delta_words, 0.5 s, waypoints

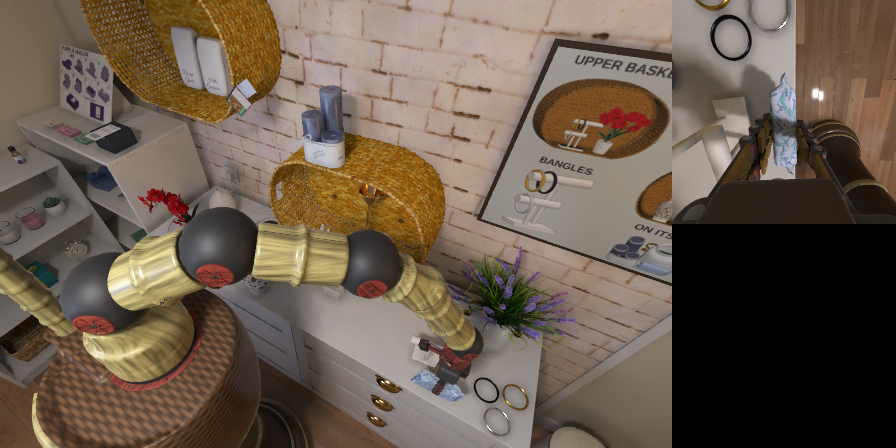R 313 1013 346, 0 100 0, -48 0 -88, 36. Base. Camera 1113, 0 70 71, 100 0 0

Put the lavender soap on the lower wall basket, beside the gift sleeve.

R left 60 up 172 away 91 cw 2 close 2 B500500500
